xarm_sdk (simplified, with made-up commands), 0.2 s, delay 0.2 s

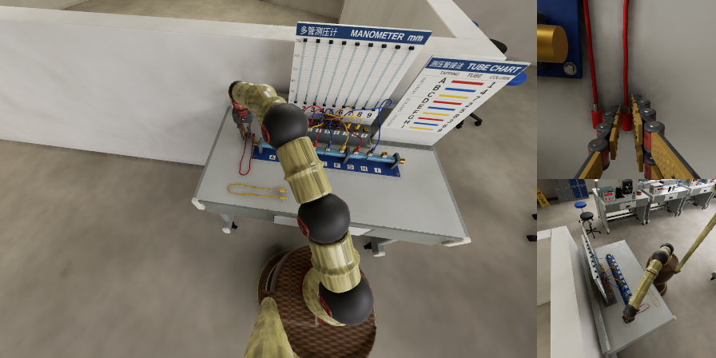R 730 387 21, 10 1 -99, -6 100 0, 12. Base. Camera 45 203 758, 49 4 -87, 10 -100 0
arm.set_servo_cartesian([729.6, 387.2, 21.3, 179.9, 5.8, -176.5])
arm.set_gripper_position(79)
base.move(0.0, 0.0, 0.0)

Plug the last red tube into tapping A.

arm.set_servo_cartesian([728.8, 386.6, 32.7, 180.0, 5.7, -176.2])
arm.set_gripper_position(1)
base.move(0.2, 0.0, 0.0)
